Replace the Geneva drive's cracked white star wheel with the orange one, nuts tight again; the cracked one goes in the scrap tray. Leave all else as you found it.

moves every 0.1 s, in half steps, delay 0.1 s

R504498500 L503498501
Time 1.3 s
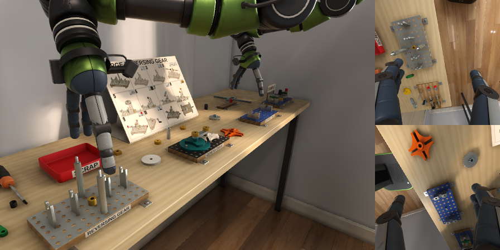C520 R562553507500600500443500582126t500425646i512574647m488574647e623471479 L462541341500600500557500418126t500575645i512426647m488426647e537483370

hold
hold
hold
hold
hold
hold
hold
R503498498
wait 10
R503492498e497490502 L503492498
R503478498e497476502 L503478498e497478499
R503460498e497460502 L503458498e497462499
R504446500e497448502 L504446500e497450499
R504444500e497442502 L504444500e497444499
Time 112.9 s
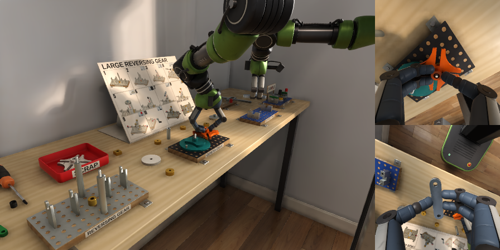C520 R561554472501600500484500401013t500484629i512515630m488515630e640488429 L517580454500600499599500512012t500515629i512486630m488486631e532486381

L501510497
L502510499
L501510497
L501510497
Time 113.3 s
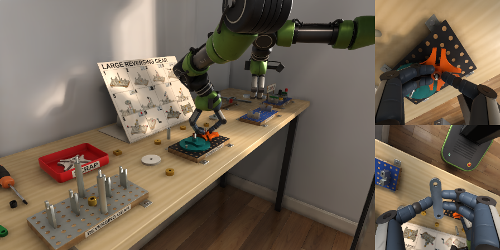C520 R561554472500600500484500401013t500484629i512515630m488515630e640488429 L517582454500600499599501513012t500515629i512486630m488486631e531485383

L501510497
hold
hold
hold
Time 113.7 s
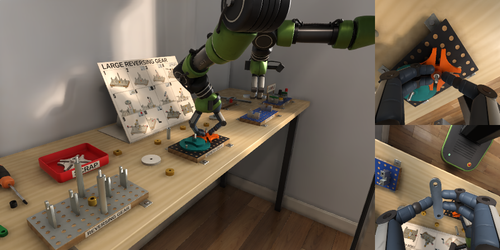C520 R561554472500600500484500401013t500484629i512515630m488515630e640488429 L517583454500600499599501512012t500515629i512486630m488486631e531485383

Lt500498499i500502499m500503498
Lt500499500i500501500m500501500
Lt500501500i500499500m500499500
Lt500502500i500498500m500498500
Lt500504500i500496500m500496500
Lt500505500i500495500m500495500
Lt500510500i500492500m500492500
Lt500510500
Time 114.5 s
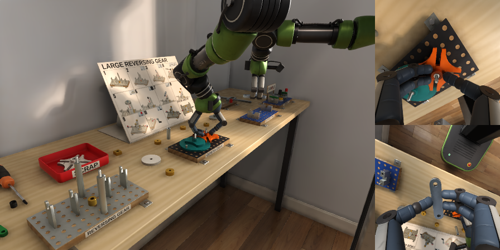C520 R561554472501600500484500401013t500484629i512515630m488515630e640488429 L517583454500600499599500512023t500521629i512481630m488480631e531485383

Lt500508500
Lt500505501
L502498499i500499500
L502486499t500499500i500501500m500501500
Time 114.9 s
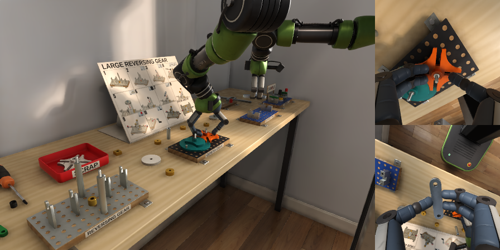C520 R561554472500600500484500401013t500484629i512515630m488515630e640488429 L517583454500600499599501512035t500528629i512477630m488476631e531485383

R498498497 L501470497502500499500t500496498i500502499m500503499
R485498490498500501500 L495448491t500493497i500504498m500504498
R466500481498498501500 L490436478t500494498i500503499
R431504464497492502500 L473444449500492500500t500500502i500498501m500498501
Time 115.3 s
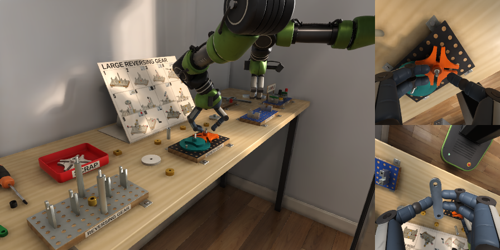C520 R559554471500600499484500401013t500484629i512515630m488515630e639488430 L517576453500600500599500512026t500523627i512480629m488480629e532487378

R398512448497480502500 L455464418500478500500
R372536435496452500500 L438484388499450498500
R360562429496422500500 L427494369499420498500
R356584426496394500500 L424500359500394500500m500499500
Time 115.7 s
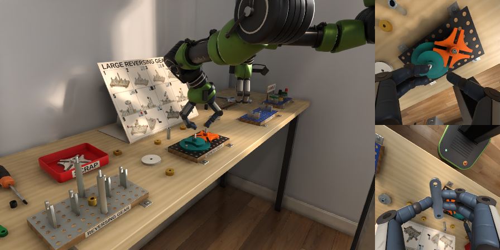C520 R540559462501600497506497400013t500484629i512515630m488515630e626491436 L508572438501600500594499535031t500525630i512477630m488477631e537491363

R358588425498380501500 L423500355498380501500
R370572432499384503500 L425500358498374501500
R388550442499398503500 L427504365498376501500
R422534462499426503500 L440518387499394503500
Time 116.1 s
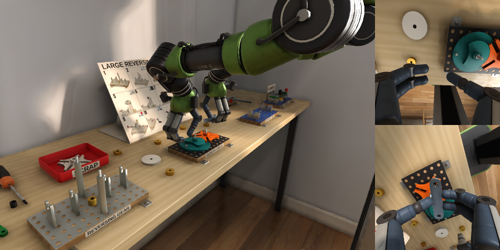C520 R518572450503600497565496424013t500484629i512515630m488515630e611492437 L495572414502600500550499587031t500525630i512477630m488476631e550492347

R453528479499454503500 L456536415499418503500
R482524492 L474558450498452504500
R495518499 L488572475498476504500
R500510500 L496568493
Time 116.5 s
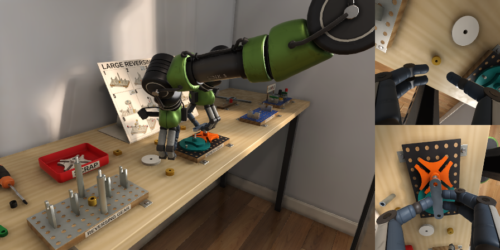C520 R512576447503600498579496438013t500484629i512515630m488515630e606492437 L489578403501600500517499599031t500525630i512477630m488476631e555491345

R502504499 L501554497
L502532499500500500500
hold
hold
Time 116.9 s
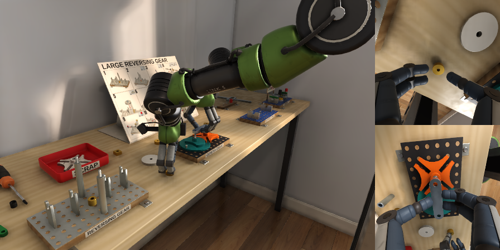C520 R512577447503600498579496438013t500484629i512515630m488515630e606492437 L489587403501600500515500599031t500525630i512477630m488476631e552492347

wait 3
R503500501 L503500501
R504498502
hold
R503498501 L503498501
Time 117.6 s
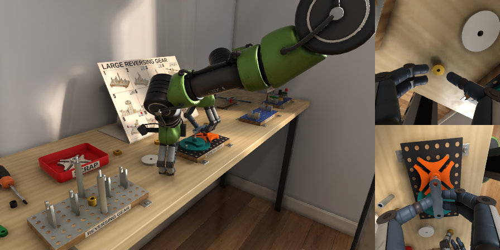C520 R512577448503600498579497438013t500484629i512515630m488515630e606492437 L489587403501600500515500599031t500525630i512477630m488476631e552492347

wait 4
R501500502
R501504502
R501508502499500503500
R502512499
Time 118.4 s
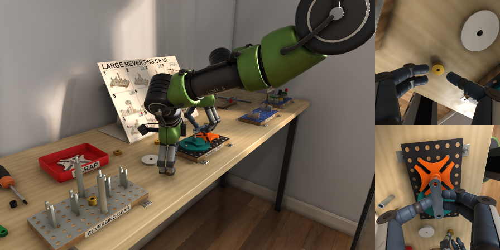C520 R512577448503600498579496438013t500484629i512515630m488515630e606492437 L489587403501600500515500599031t500525630i512477630m488476631e552492346

R502512499
R502514499
R502514499
R502514499
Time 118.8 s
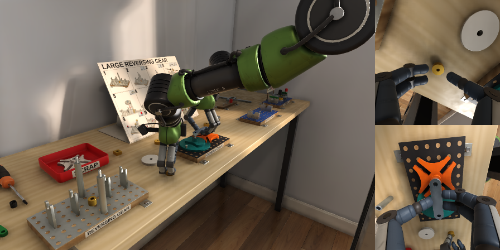C520 R512579448502600497579497438013t500484629i512515630m488515630e606492437 L489587403501600500515500599031t500525630i512477630m488476631e552492347

R502512499
R502510499
hold
hold
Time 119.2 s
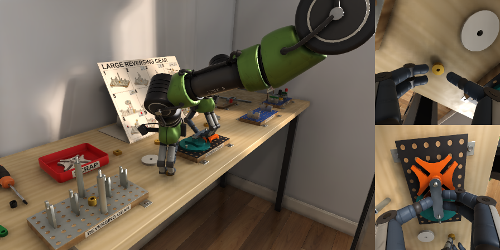C520 R512582448502600497579497438013t500484629i512515630m488515630e605492437 L489587403501600500515500599031t500525630i512477630m488476631e552492347

hold
Rt500504498i500496498m500497499
Rt500501500i500499500m500499500
Rt500499500i500501500m500501500
Rt500498500i500502500m500502500
Rt500497500i500503500m500503500
Rt500496500i500504500m500504500
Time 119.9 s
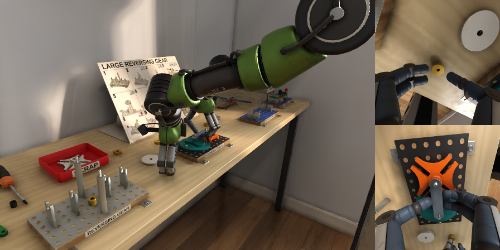C520 R512582448502600497579497438017t500482629i512516630m488516630e605492437 L489587403501600500515500599031t500525630i512477630m488476631e552492347

Rt500493500i500507500m500507500
hold
hold
hold
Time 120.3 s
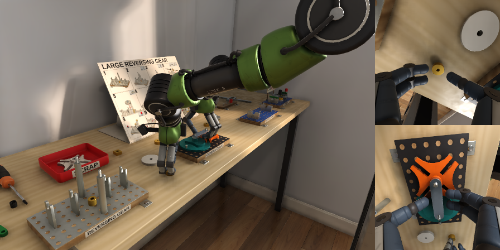C520 R512582448502600497579497438030t500476629i512523630m488523630e605492437 L489587403501600500515500599031t500525630i512477630m488476631e552492346

R503496501
R503486501
R503474501501500502500
R502456508504500502500
R506446522
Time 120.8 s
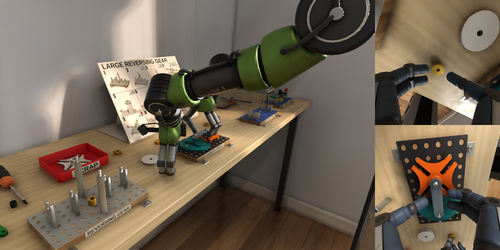C520 R512579448501600498579498438031t500475629i512524630m488524630e607492437 L489587403501600500515500599031t500525630i512477630m488476631e552492347

R511452556504500502500
R518468591503502501500
R522486626503510501500
R527494646503524501500
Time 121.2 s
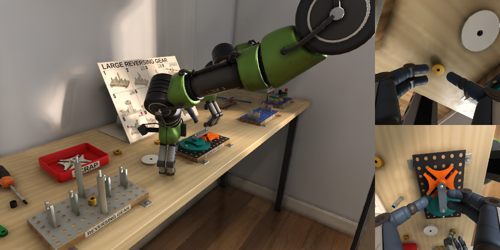C520 R514572458500600499578500438031t500475629i512524630m488524630e610492438 L489587403501600500515500599031t500525630i512477630m488476631e552492346

R528498657501552502500
R529500659500580500500
R527504651502600499500
R526512637502604499500
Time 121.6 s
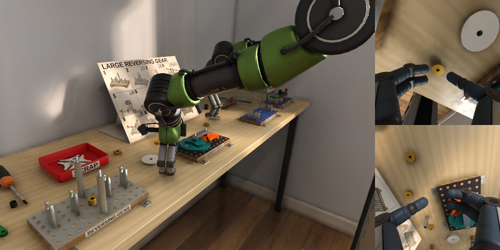C520 R518572483500600499556499417031t500475629i512524630m488524630e604491441 L489587403501600500515500599031t500525630i512477630m488476631e552492347

R519530605503584498500
R512548569503558501500
R506564534502530499500
R503568512
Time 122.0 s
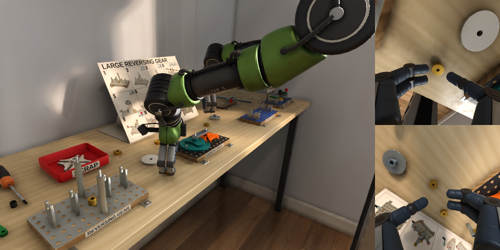C520 R521578500500600499514499401031t500475629i512524630m488524630e594489447 L489587403501600500515500599031t500525630i512477630m488476631e552492346

R504556502502504499500
R502536499
R502518499
hold
